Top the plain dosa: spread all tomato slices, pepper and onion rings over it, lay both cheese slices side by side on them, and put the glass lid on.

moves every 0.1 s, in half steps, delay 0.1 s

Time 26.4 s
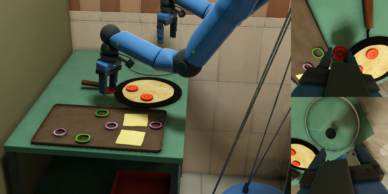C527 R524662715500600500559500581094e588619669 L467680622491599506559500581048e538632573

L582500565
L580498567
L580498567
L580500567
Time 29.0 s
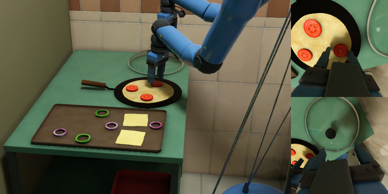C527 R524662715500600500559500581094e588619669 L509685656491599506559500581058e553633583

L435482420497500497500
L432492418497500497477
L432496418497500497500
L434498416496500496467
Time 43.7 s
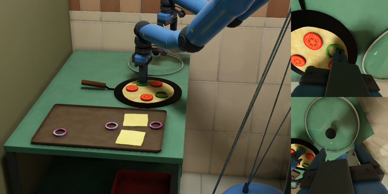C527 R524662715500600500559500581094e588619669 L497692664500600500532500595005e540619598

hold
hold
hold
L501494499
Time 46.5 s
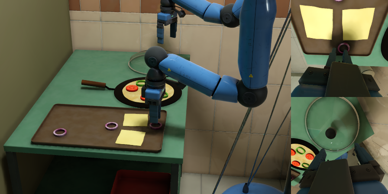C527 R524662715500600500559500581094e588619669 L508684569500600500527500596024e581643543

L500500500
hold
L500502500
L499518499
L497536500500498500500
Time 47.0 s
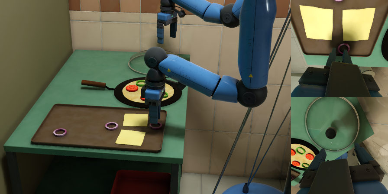C527 R524662715500600500559500581094e588619669 L508686569500600500527500596024e581643543

L497538500
L499530499
L500516500
L500504500
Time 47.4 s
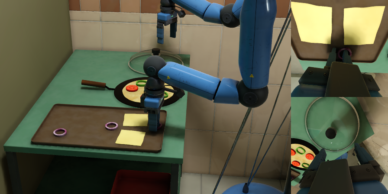C527 R524662715500600500559500581094e588619669 L507692569500600500526500597024e582643543

hold
L500500500500500500483
hold
hold
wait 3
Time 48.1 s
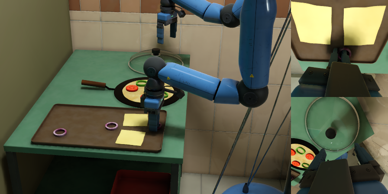C527 R524662715500600500559500581094e588619669 L507693569500600500526500597005e582643543

hold
hold
L500476503
L499452510
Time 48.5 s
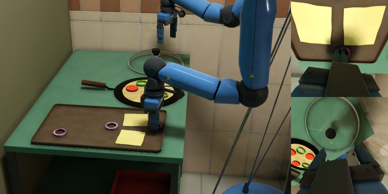C527 R524662715500600500559500581094e588619669 L507692569500600500526500597005e582643543

L488446538
L477452570
L470466588
L468484597
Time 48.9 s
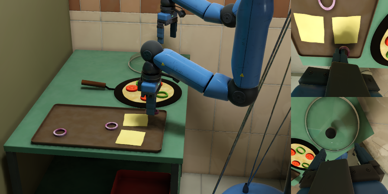C527 R524662715500600500559500581094e588619669 L503680583500600500526500596005e571643547

L468494600
L469496601
L469500601
L468502600
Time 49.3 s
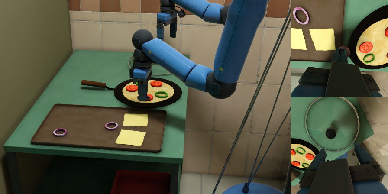C527 R524662715500600500559500581094e588619669 L495680605500600499526501597005e557641558

L466508598
L468518594
L476534577
L482544553
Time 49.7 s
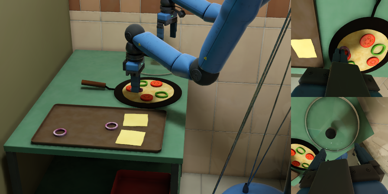C527 R524662715500600500559500581094e588619669 L489683624500600499526501597005e548637569

L491542527
L496534507
L499520499
L500508497
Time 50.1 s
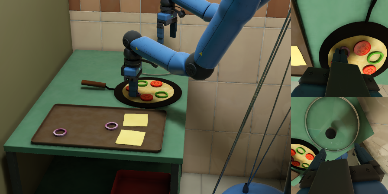C527 R524662715500600500559500581094e588619669 L487691629500600500526500597005e545634574

hold
hold
L500498500500500500513
hold
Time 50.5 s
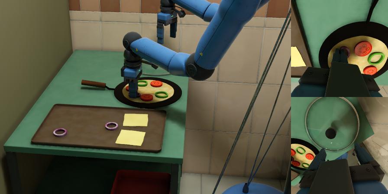C527 R524662715500600500559500581094e588619669 L487692629500600500526500596005e545634573

hold
hold
hold
hold
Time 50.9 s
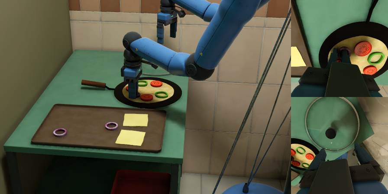C527 R524662715500600500559500581094e588619669 L487692629500600500526500596018e545634573

L501496499
L499476496
L496454487
L487450456
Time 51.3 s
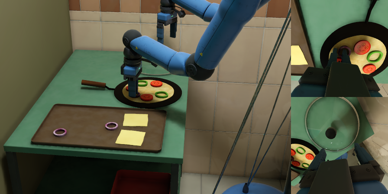C527 R524662715500600500559500581094e588619669 L487686628500600500526500596018e545634573

L478458423500500500504
L470472404
L469486397500500500507
L467496396
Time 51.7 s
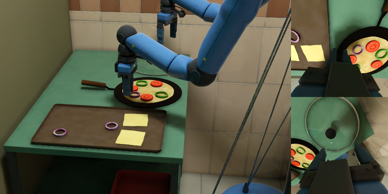C527 R524662715500600500559500581094e588619669 L481680608500600501526499596025e546637564

L466500397
L467502399
L469504397
L469508400
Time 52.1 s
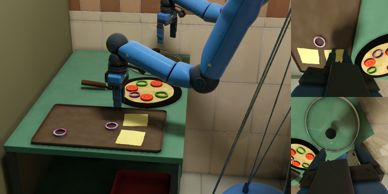C527 R524662715500600500559500581094e588619669 L474680585500600501526499596025e546639556

L472510409
L478512428
L484512451
L493510476
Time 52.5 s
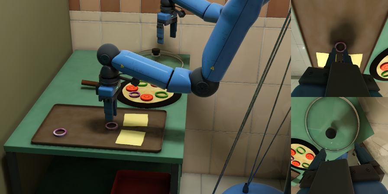C527 R524662715500600500559500581094e588619669 L468683569500600501526499596025e545639552

L498508493
L500506500
hold
hold
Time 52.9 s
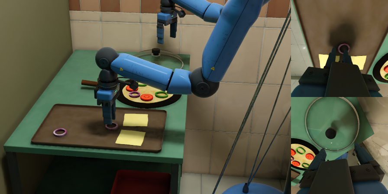C527 R524662715500600500559500581094e588619669 L468684568500600500526500596025e545639552

hold
L500518500
L500536500
L501538499
L501530499
